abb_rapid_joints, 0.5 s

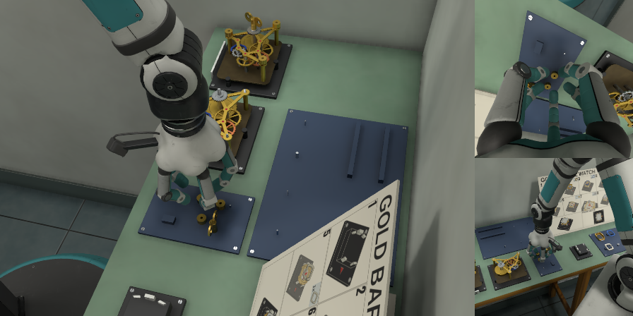R joints 17 33 124 0 23 -43, 464 -121 44, 0 0 -100, 90 44 0, 36, tips 0 -26 146, 25 -8 146, 16 21 146, -15 21 146, -25 -8 146. Torso joints 768. Base. Camera 421 -609 711, 14 61 -78, 95 -30 -6
MoveAbsJ [16.7,33.3,123.6,-0.3,23.1,-42.6], vmax, fine, tool0;
g_MoveTo 36.1;
Set_thumb [0.0,-26.0,146.4];
Set_index [25.0,-8.3,146.3];
Set_middle [15.6,20.9,146.4];
Set_ring [-15.5,21.0,146.5];
Set_little [-24.9,-8.1,146.2];
Set_torso [768.4];
Set_base [0.0,0.0,0.0];

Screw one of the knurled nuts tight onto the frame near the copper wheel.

MoveAbsJ [16.5,35.1,122.9,-0.5,22.1,-43.0], vmax, fine, tool0;
g_MoveTo 23.5;
Set_thumb [0.0,-19.5,146.6];
Set_index [18.3,-6.1,146.5];
Set_middle [11.3,15.2,146.6];
Set_ring [-11.7,16.4,146.4];
Set_little [-18.5,-6.3,146.4];
Set_base [-0.2,0.0,0.0];
